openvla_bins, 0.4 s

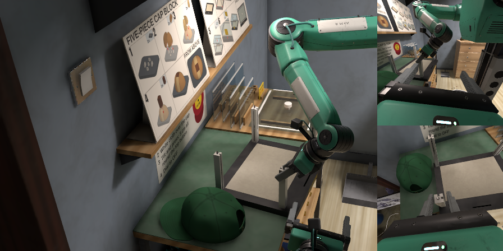R 272 137 1395, -52 50 69, 48 -50 72, 34. L 309 212 1137, 32 -47 82, 94 23 -24, 110. Base. Camera 1810, -9 -85 -52

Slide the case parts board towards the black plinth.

136 98 115 129 128 128 85 128 128 128 128 128 128 255 128 128 128
